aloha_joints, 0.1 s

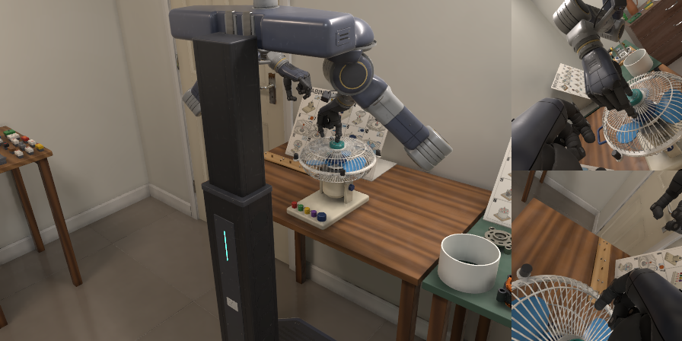R joints 42 44 -88 121 53 -78 -6, 310 6 237, 0 -2 -100, 22 97 -3, 36, tips 14 11 123, 15 81 125, 6 44 74, -10 40 66, -22 39 59. L joints 74 50 -71 109 103 -90 -57, 360 164 315, 1 -29 -96, -4 96 -29, 17, tips 17 -24 107, 17 -70 108, 7 -43 74, -10 -40 66, -21 -39 59. Torso joints 712. Base. Camera -843 -822 811, 63 64 -44, 69 -72 -6
[1.291, 0.879, -1.232, 1.895, 1.803, -1.574, -0.990, 0.18, 0.017, -0.024, 0.107, 0.017, -0.070, 0.108, 0.007, -0.043, 0.074, -0.010, -0.040, 0.066, -0.021, -0.039, 0.059, 0.725, 0.770, -1.538, 2.119, 0.928, -1.358, -0.113, 0.38, 0.014, 0.011, 0.123, 0.015, 0.081, 0.125, 0.006, 0.044, 0.074, -0.010, 0.040, 0.066, -0.022, 0.039, 0.059, 0.712, 0.000, 0.000, 0.000]

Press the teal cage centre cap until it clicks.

[1.287, 0.883, -1.229, 1.893, 1.806, -1.574, -0.986, 0.18, 0.017, -0.023, 0.107, 0.017, -0.070, 0.108, 0.007, -0.043, 0.074, -0.010, -0.040, 0.066, -0.021, -0.039, 0.059, 0.761, 0.752, -1.561, 2.118, 0.926, -1.334, -0.142, 0.35, 0.017, 0.014, 0.125, 0.015, 0.081, 0.125, 0.006, 0.044, 0.073, -0.010, 0.040, 0.066, -0.021, 0.039, 0.059, 0.712, 0.000, 0.000, 0.000]
